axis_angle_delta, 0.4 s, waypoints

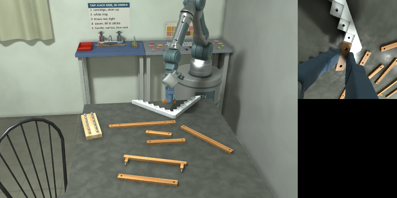R 456 -333 833, 21 -7 -98, 98 3 21, 20. Base. Camera 1823 -707 1584, -87 16 -46, 18 98 0

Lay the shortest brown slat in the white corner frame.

gripper: 0.0
base: 2.5 4.0 -2.6
